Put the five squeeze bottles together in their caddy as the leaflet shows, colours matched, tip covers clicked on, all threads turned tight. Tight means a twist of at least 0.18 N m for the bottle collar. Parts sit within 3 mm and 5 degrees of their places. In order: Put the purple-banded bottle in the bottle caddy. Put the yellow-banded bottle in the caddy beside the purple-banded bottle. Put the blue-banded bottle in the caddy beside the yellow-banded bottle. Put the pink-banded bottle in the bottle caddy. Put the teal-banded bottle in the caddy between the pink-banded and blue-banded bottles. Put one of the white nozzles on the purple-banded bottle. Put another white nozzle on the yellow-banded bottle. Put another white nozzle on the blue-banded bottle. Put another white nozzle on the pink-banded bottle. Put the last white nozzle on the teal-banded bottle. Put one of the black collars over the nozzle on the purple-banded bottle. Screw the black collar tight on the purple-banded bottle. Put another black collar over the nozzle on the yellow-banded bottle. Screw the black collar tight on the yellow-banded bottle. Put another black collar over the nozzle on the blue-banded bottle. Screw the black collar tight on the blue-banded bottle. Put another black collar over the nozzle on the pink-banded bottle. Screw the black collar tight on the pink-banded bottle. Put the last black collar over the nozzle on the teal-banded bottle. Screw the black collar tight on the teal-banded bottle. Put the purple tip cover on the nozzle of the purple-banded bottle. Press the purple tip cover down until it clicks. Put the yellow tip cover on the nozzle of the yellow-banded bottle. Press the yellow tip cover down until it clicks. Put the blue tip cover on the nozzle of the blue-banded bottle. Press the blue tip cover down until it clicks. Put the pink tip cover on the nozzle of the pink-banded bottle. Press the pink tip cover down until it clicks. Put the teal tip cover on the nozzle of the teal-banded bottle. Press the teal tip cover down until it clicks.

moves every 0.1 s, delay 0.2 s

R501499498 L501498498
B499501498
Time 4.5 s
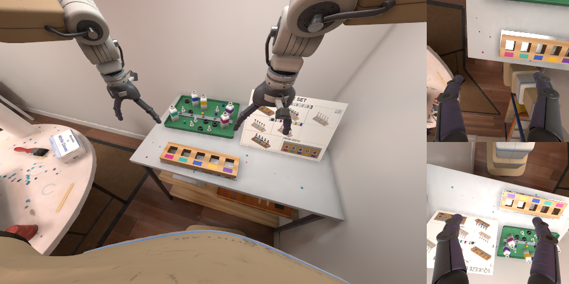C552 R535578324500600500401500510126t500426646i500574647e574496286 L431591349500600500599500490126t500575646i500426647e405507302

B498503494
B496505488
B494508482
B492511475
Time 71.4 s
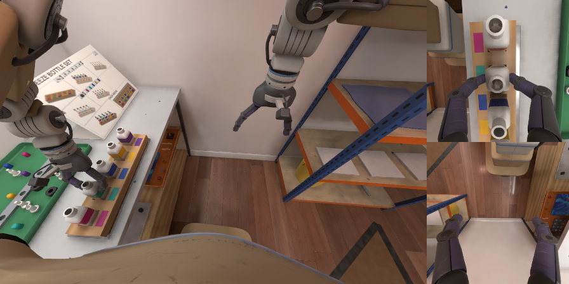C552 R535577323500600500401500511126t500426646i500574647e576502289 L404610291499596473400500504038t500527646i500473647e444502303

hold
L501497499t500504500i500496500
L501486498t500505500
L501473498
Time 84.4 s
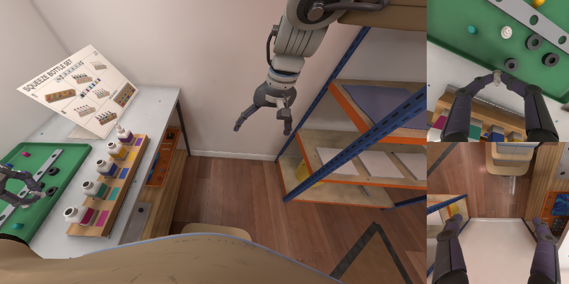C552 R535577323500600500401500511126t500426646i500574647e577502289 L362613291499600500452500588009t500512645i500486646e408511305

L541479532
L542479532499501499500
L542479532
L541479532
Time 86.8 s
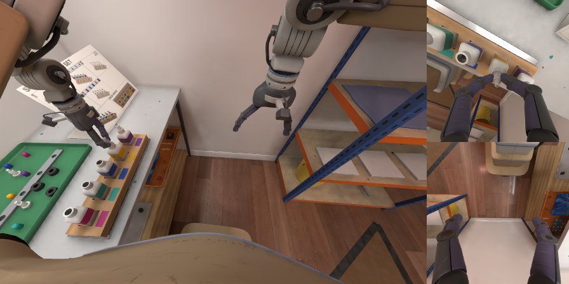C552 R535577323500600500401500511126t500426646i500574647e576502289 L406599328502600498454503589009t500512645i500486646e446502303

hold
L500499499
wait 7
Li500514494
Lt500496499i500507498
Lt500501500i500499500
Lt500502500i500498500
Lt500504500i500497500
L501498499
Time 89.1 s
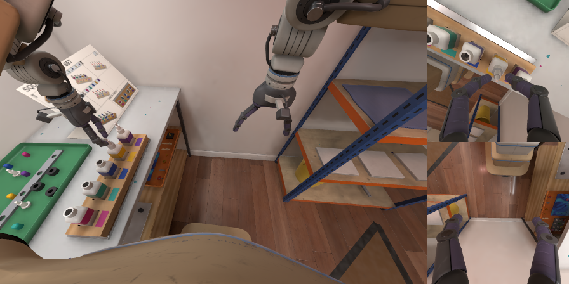C552 R535577323500600500401500511126t500426646i500574647e576502289 L406593328502600498454502589025t500522646i500480646e446500301

L453511468500499501500t500499500
L450519466t500498500i500503500
L449521465t500494499i500508498
L450520466501500501500t500498499i500503499
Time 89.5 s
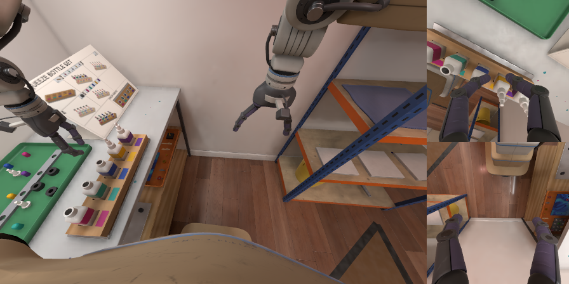C552 R535577323500600500401500510126t500426646i500574647e576502289 L388595316502600498454502589026t500522646i500479646e437499302

L450520466t500501501i500498501e450515500
L452520466t500503501
L452520466500499502500
L453519468
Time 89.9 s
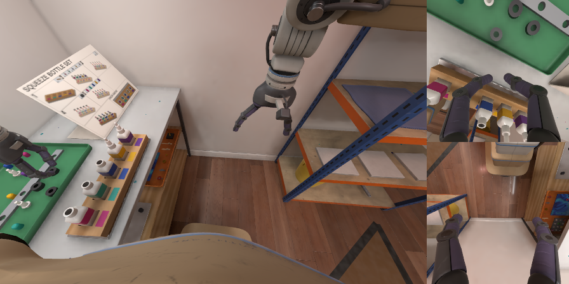C552 R535577323500600500401500511126t500426646i500574647e577502289 L364605300502600499454502589023t500520646i500481646e410508304

L455518469
L463514474501500501500
L470511478
L480507485
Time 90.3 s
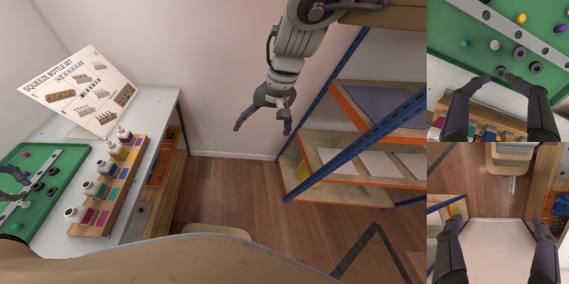C552 R535577323500600500401500511126t500426646i500574647e577502289 L347613289501600499453502588025t500521646i500480647e395514299

L487504490
L494501495500499501500
L498500497
hold
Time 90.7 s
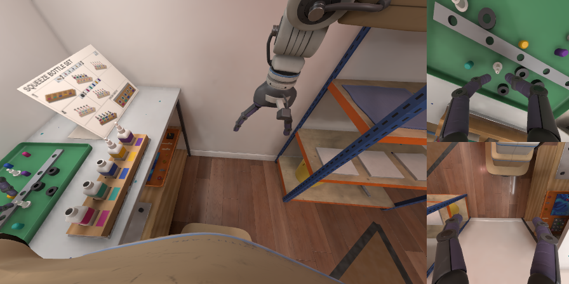C552 R536577323500600500401500510126t500426646i500574647e577502289 L338617283501600500453501588025t500521646i500480647e385519293

hold
hold
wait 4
L502504499501500501500
L502511499
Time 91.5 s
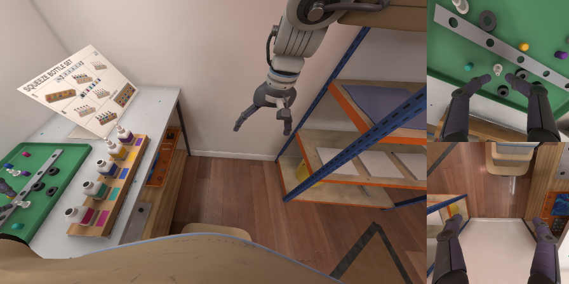C552 R536577323500600500401500511126t500426646i500574647e577502289 L338617283500600499452501588025t500521646i500480647e384519293

L502516499
L501516499t500495500i500505500
L501513499
L501509499t500495500i500505500
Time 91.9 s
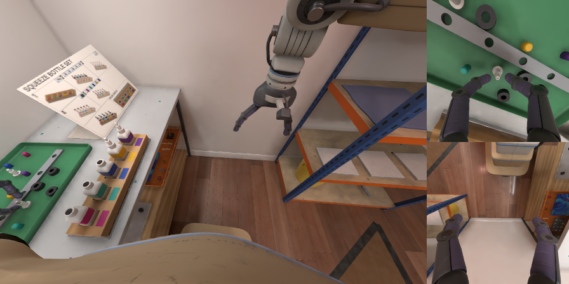C552 R535577323500600500401500511126t500426646i500574647e577502289 L338623283500600500452500588024t500521646i500480647e383522293

Lt500495500i500505500
Lt500495500i500505500
L501498499t500495500i500505500
Lt500498499i500505498
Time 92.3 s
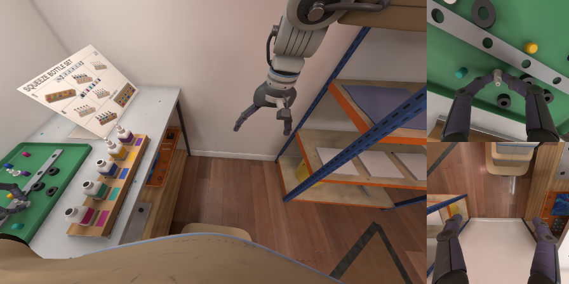C552 R536577323500600500401500511126t500426646i500574647e577502289 L338626283500600500452500588012t500514646i500486647e382525293

L501497499t500494497i500511495
L504486500t500490495i500516492
L511475502t500489495
L528471509500501500500t500488495i500516493
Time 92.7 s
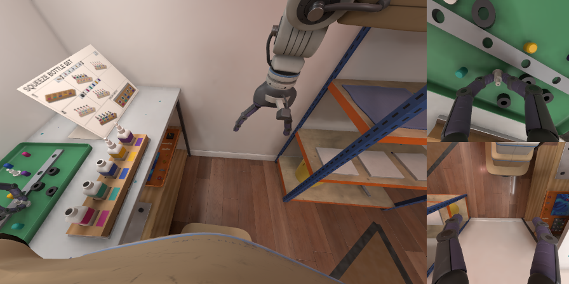C552 R536577323500600500401500511126t500426646i500574647e577502289 L338625283500600500452500588009t500513646i500488647e383525293

L544472515e540474520
L553474519500501499500e548474520
L556475520
L557476520
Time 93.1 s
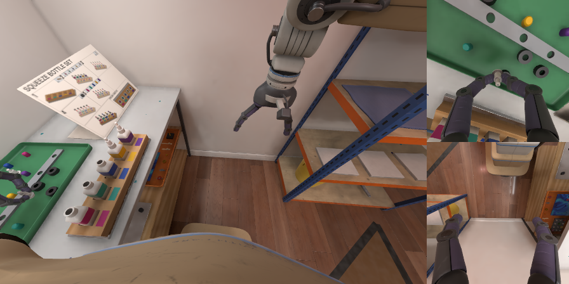C552 R536577323500600500401500511126t500426646i500574647e577502289 L352614288499600501453499588008t500513646i500488646e394515299

L557476520
L558476520500501499500
L558476520
L555477518
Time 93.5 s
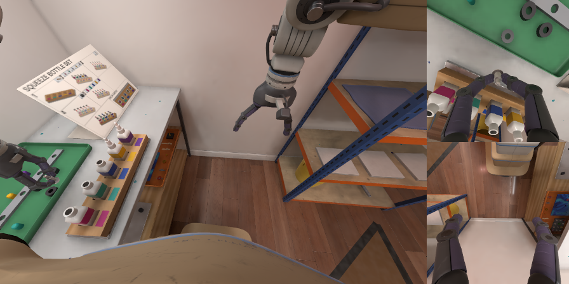C552 R535577323500600500401500511126t500426646i500574647e576502289 L378603299499600501454499589008t500513646i500488646e425504305

L550479517
L542483514500501499500
L533488511e528493488
L521493507
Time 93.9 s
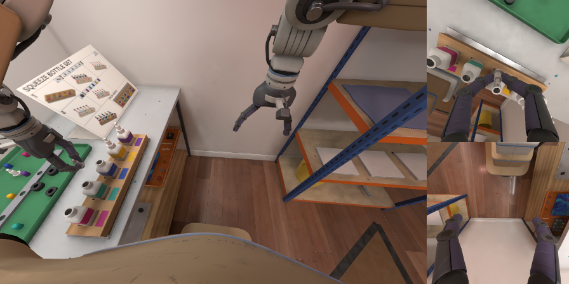C552 R535577323500600500401500511126t500426646i500574647e576502289 L397595306499600501454499589008t500513646i500488646e443500302

L513496504500500499500
L507498501
L503498500
hold
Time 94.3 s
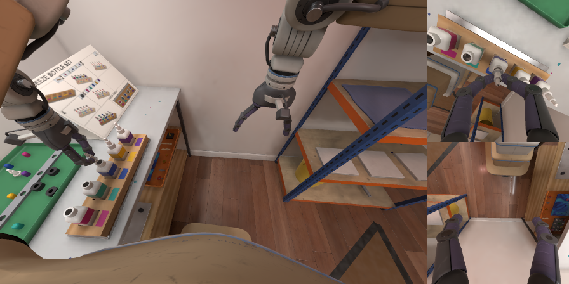C552 R535577323500600500401500511126t500426646i500574647e576502289 L405593309500600501455499589008t500513646i500488646e453498298

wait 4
L500499498
hold
hold
hold
L501503500
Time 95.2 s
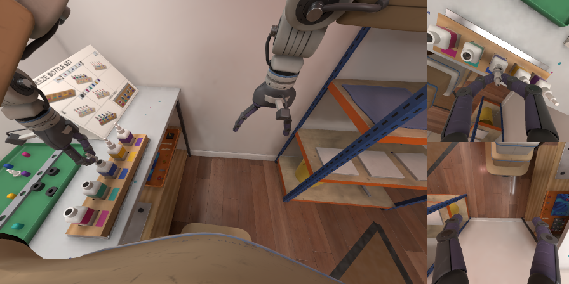C552 R535577323500600500401500511126t500426646i500574647e576502289 L405593309500600501455499589008t500513646i500488646e453498298

L501508500501500500500
L501510500
L500509499
L500507499
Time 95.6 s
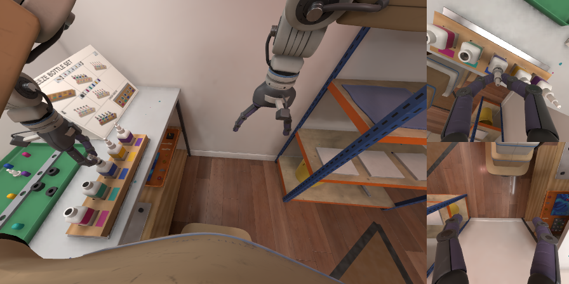C552 R535577323500600500401500511126t500426646i500574647e576502289 L406596309500600501455499589008t500513646i500488646e452499299

L501505499
L501502499
hold
hold
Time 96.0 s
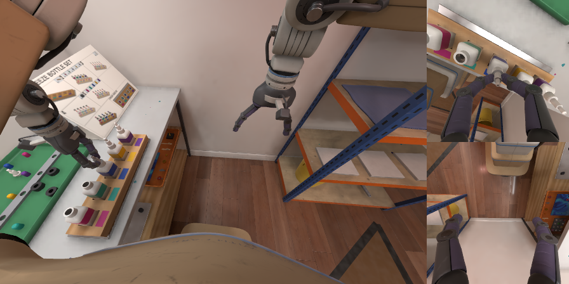C552 R535577323500600500401500511126t500426646i500574647e576502289 L405599310500600502455499589008t500513646i500488646e452502301

L500499499
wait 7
Lt500489496i500515494
Lt500495498i500507497
Lt500501500i500499500
Lt500503500i500498500
Lt500504500i500496500
Lt500504500
hold
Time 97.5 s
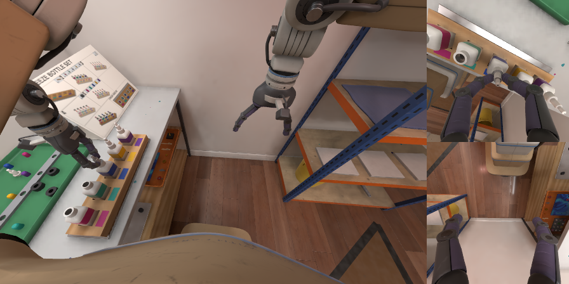C552 R535577323500600500401500511126t500426646i500574647e576502289 L405599310500600502455499589013t500515646i500486646e452502301

hold
Lt500501500i500498500
L501490499t500504500i500495500
L501478498i500496500
L491475492499500502500
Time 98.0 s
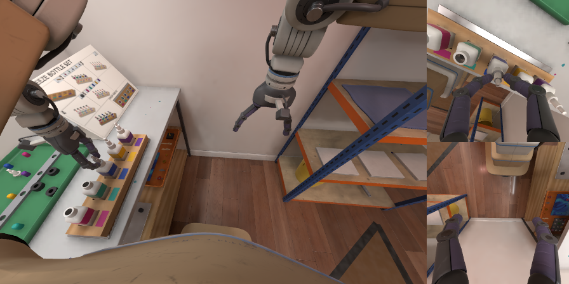C552 R535577323500600500401500511126t500426646i500574647e576502289 L405599310500600502455499589019t500518646i500483646e452502301

L477480484498500504500
L464493477497500505500
L455506472496499506500t500499500i500501500
L453514470496499506500t500497499i500504499
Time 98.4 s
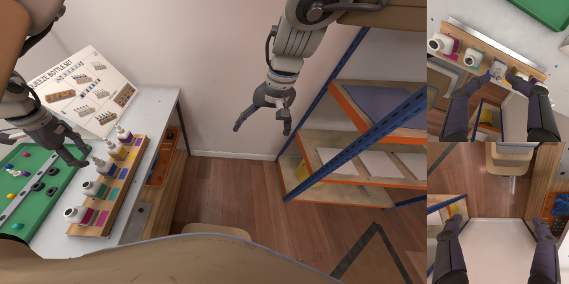C552 R535577323500600500401500511126t500426646i500574647e576502289 L401590307497600501455498589027t500522646i500479646e451497298

L453516470497500506500t500493498i500509497e462513514
L452516469497500506500t500500501i500500501e458513511
L452515469497499507500t500502501i500497501
L452515469497499507500
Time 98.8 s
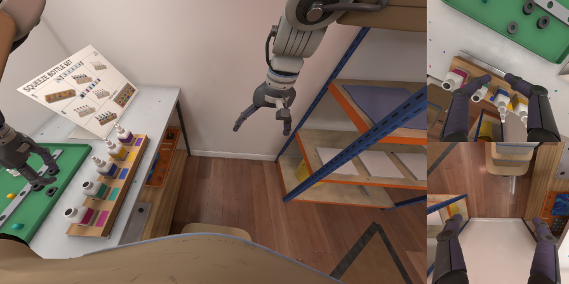C552 R535577323500600500401500511126t500426646i500574647e576502289 L378597293489599495454500589017t500518645i500484645e431502304

L452515469497500507500
L452515470496500507500
L452515470497500507500
L453515470497500507500
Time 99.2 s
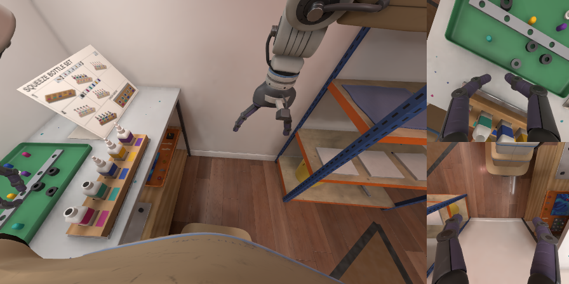C552 R535577323500600500401500511126t500426646i500574647e576502289 L360603281482598490453500588024t500521646i500480646e417509306

L452515469497500507500
L453515471497499507500
L456515473498499507500
L464512477498500506500
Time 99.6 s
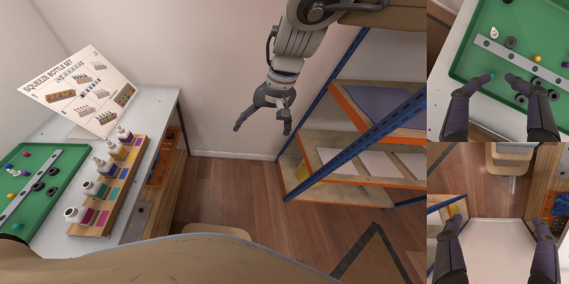C552 R535577323500600500401500511126t500426646i500574647e577502289 L336611266472595484453501588025t500521646i500479646e395521302

L471509482499500505500
L480505488499500504500
L488503492
L494501495
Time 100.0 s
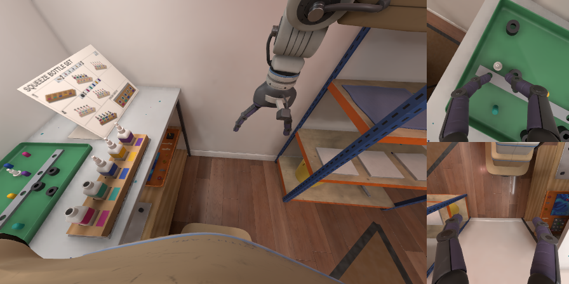C552 R536577323500600500401500510126t500426646i500574647e577502289 L322616258467592481452501588025t500521646i500479646e387527298

hold
L500499499
hold
hold
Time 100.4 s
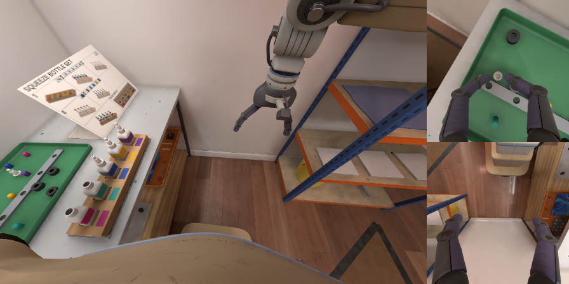C552 R536577323500600500401500511126t500426646i500574647e577502289 L318617256465592480452500588025t500521646i500479646e384529296

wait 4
L502497499
hold
L501498499
hold
L501500499
L501506498500500501500e499501499
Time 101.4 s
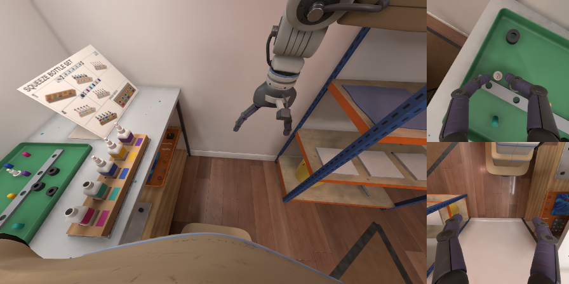C552 R536577323500600500401500511126t500426646i500574647e577502289 L318617256465592481452500588025t500521646i500479646e385529296

L500512498e498505499
L500516498
L500516498t500495500i500505500
L501512499
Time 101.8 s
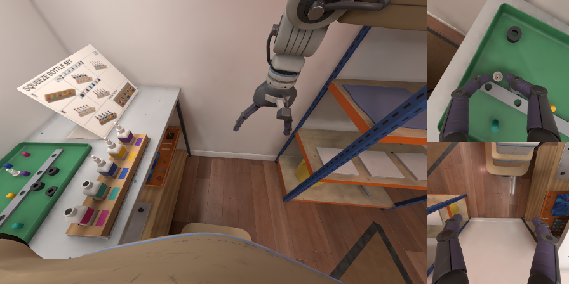C552 R535577323500600500401500510126t500426646i500574647e577502289 L318621256464591480452500588025t500521646i500479646e384529295

L501507499t500495500
Lt500495500i500505500
L501500499t500495500i500505500
Lt500495500i500505500
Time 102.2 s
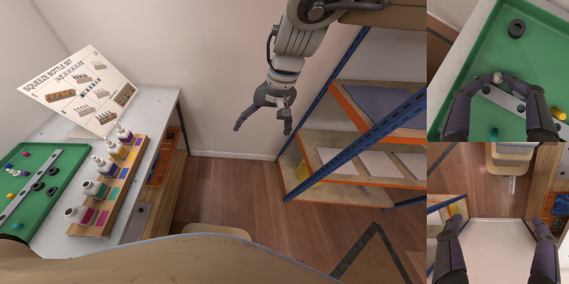C552 R536577323500600500401500511126t500426646i500574647e577502289 L318626256464591480452500588014t500515646i500484647e383533295

Lt500498499i500503499
Lt500494497i500509496
Lt500490495i500515493
L502495499t500489495i500516493
L505484499501497500500i500516493
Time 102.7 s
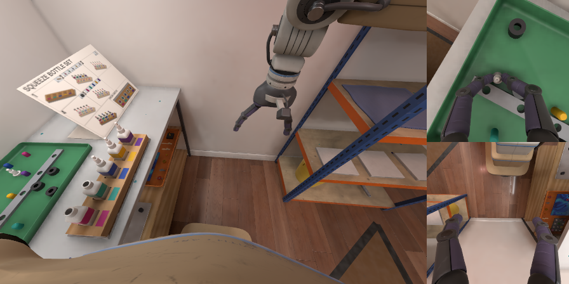C552 R535577323500600500401500511126t500426646i500574647e577502289 L318626256464591480452500588010t500513646i500486647e383534295

L512475501503491499500
L530473505505480497500
L547475508507470495500
L556477510507466495500
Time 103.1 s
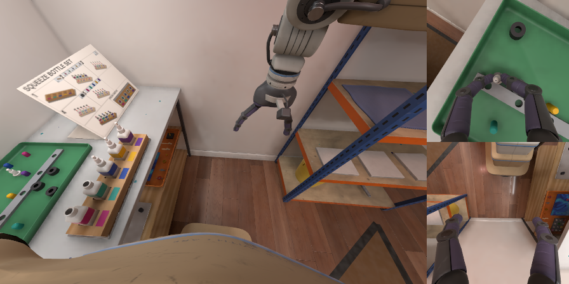C552 R536577323500600500401500511126t500426646i500574647e577502289 L322620256467592480444498583009t500512645i500487646e387526297

L560478510506464495500
L559479510503464495500
L559480510502464494500
L561479510500462495500e532470501
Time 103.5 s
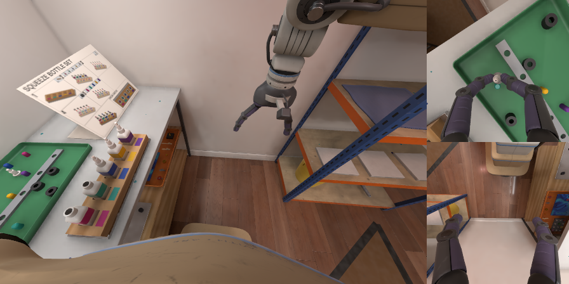C552 R535577323500600500401500511126t500426646i500574647e577502289 L346610261484596477411496545009t500512645i500487646e400513301

L560479510498463495500
L560479510497463495500
L559480510495464496500
L557481510493465496500
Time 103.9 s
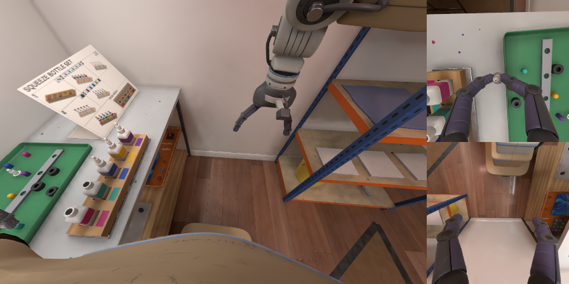C552 R535577323500600500401500511126t500426646i500574647e577502289 L369603265501596474400500499009t500512645i500487646e411503302

L553483509493469496500
L543487506493475497500
L534491504494480498500
L522495503496487498500
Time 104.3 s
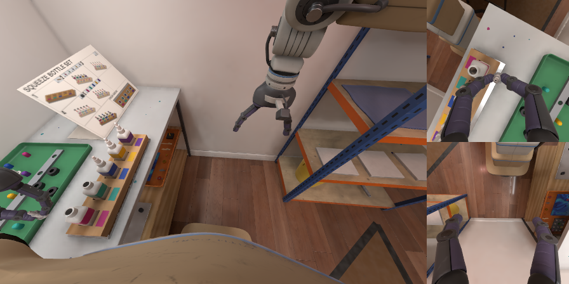C552 R535577323500600500401500511126t500426646i500574647e576502289 L395595270520594471415502447009t500512645i500487646e426494299

L514497502498492498500
L507498500
hold
hold
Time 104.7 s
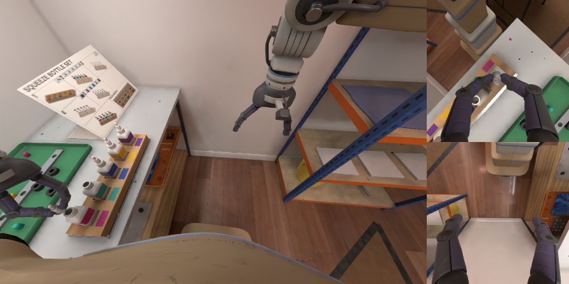C552 R535577323500600500401500511126t500426646i500574647e576502289 L403594272527592470425500434009t500512645i500487646e429493298

L501499499500499500500
hold
L501499498500500500500i500517492
hold
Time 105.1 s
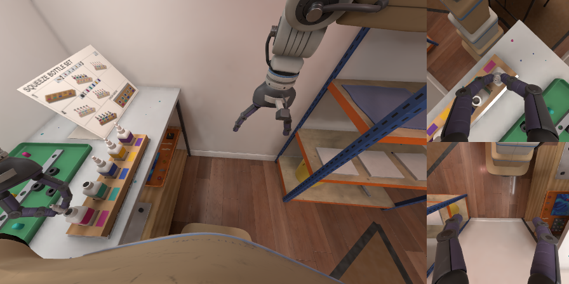C552 R535577323500600500401500510126t500426646i500574647e576502289 L404594272527591470426500433009t500512645i500487646e428493298

hold
L500500498503500498500
L499501498506500495500e481496495
L499503498
L500505499
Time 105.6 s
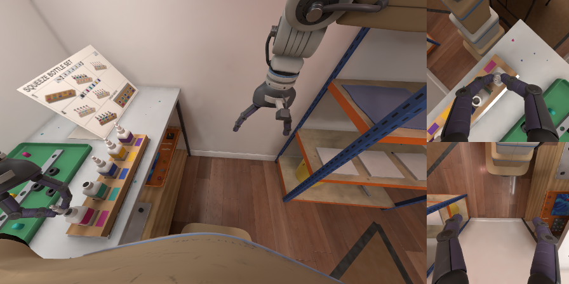C552 R535577323500600500401500511126t500426646i500574647e576502289 L403594272531592474426506433009t500512645i500487646e424492297

L501508499
L501509499
L501507499
L501505499
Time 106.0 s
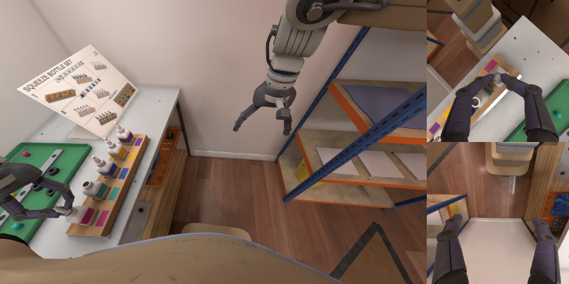C552 R535577323500600500401500511126t500426646i500574647e576502289 L403598272532591475426507433009t500512645i500487646e421494299

hold
hold
hold
L501499499
hold
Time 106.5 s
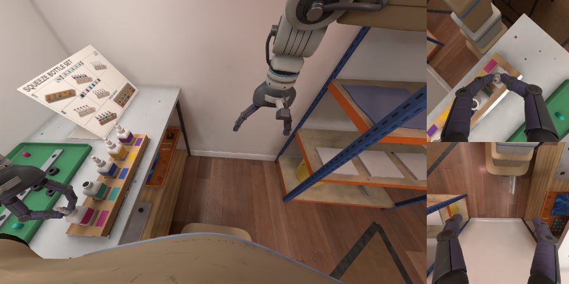C552 R535577323500600500401500511126t500426646i500574647e576502289 L403599272532591475426507433009t500511645i500486646e421495300

hold
hold
Lt500495498i500511496
Lt500499500i500502500
Lt500502500i500498500
Lt500504500i500496500
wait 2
Lt500502500
Lt500502500
L500493498t500506500i500496500
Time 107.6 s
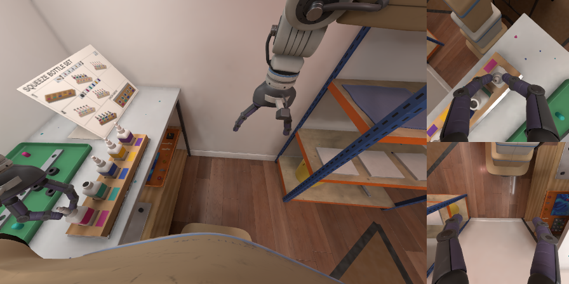C552 R535577323500600500401500511126t500426646i500574647e576502289 L404599272532591475426507433017t500516645i500482646e421495299

L500481498
L497470500501500501500
L488466505503500504500
L474474510506500507500
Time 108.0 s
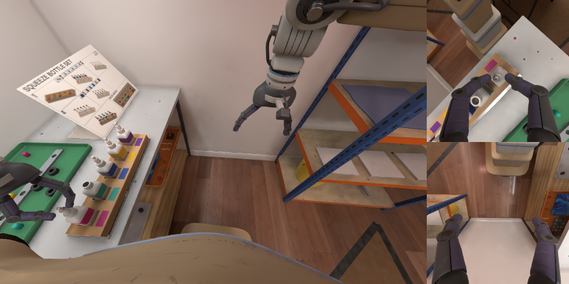C552 R535577323500600500401500511126t500426646i500574647e576502289 L403592272531592476426507433026t500522645i500479646e425490296

L458493516508499509500
L448511520509499510500i500502499e468506500
L443518522509499510500t500496499i500508498
L444518521509499511500t500499500i500502500
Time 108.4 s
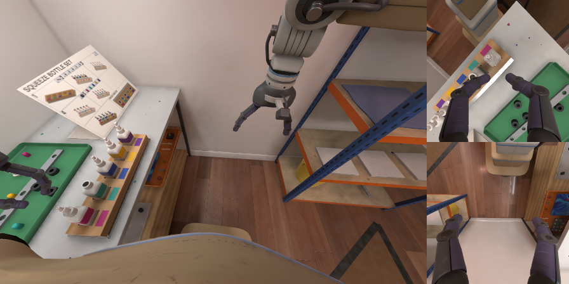C552 R535577323500600500401500510126t500426646i500574647e576502290 L389588278521596484426505433027t500522645i500479646e423487293

L445518521510499511500t500496499i500506498
L446518521510499511500t500501501i500496501
L445518521510499511500
L444518521510499512500
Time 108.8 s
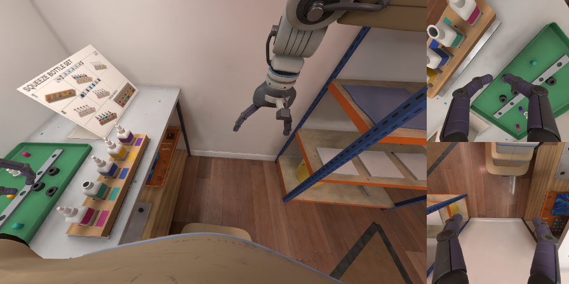C552 R535577323500600500401500511126t500426646i500574647e577502289 L362597289506600498426503433019t500519645i500484645e404494293

L444518522510499512500i500498501
L445518521510499511500
L444519522511499511500
L446518521510499511500
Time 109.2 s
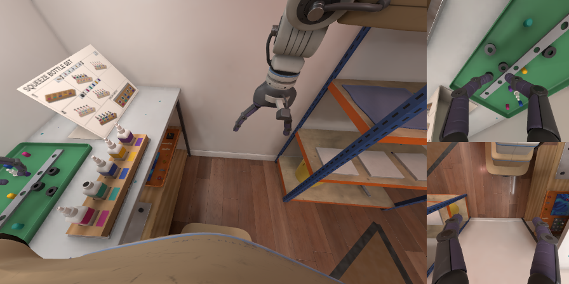C552 R535577323500600500401500511126t500426646i500574647e577502289 L337606299491599511426501432025t500521646i500479647e389504290

L449517520510499511500
L455514517509499510500
L463511514508500508500
L473507510506500506500
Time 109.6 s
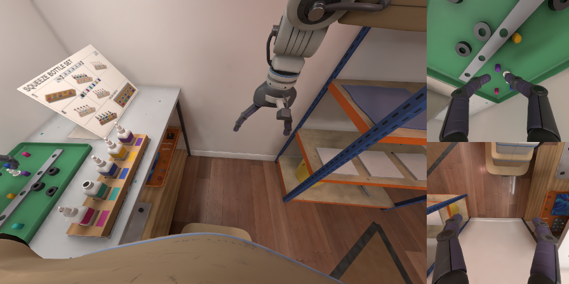C552 R536577323500600500401500511126t500426646i500574647e577502289 L315613308478595523427500432025t500521646i500479647e377516285

L482504506504499505500
L490502504
hold
L500499499501500501500
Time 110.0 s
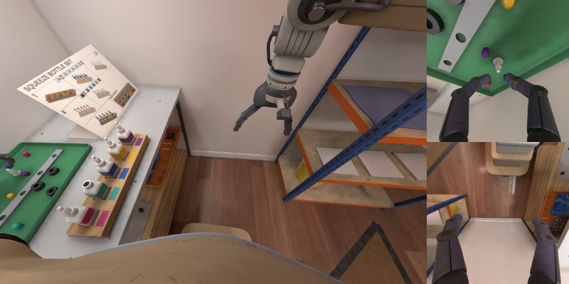C552 R536577323500600500401500510126t500426646i500574647e577502289 L306616311472592528427499431025t500521646i500479647e373522282

hold
L501498499
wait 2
L501506498
L501513498501500500500
